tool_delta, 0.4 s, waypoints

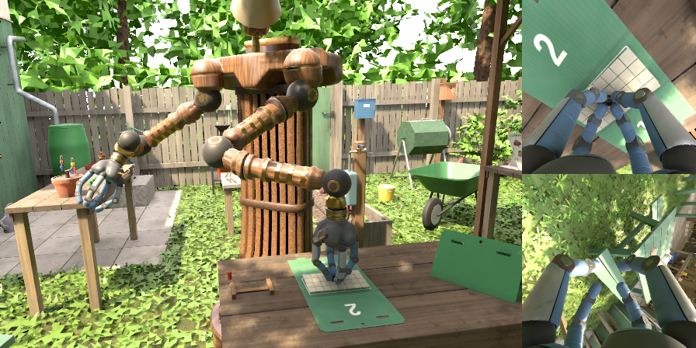R -648 363 1263, -44 77 -47, -87 -50 0, 50, tips 0 -35 179, 35 0 179, 0 35 179, -35 0 179. L 208 521 972, 0 100 0, -99 0 -11, 16, tips 0 19 179, 19 0 180, 0 -17 179, -17 0 179. Base. Camera 552, -1 21 98, 100 3 0

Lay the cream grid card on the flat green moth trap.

R500500500500500500501t500500500i500500500m500500500r500500500 L500499509500500500502t500501500i502500500m500499500r498500500
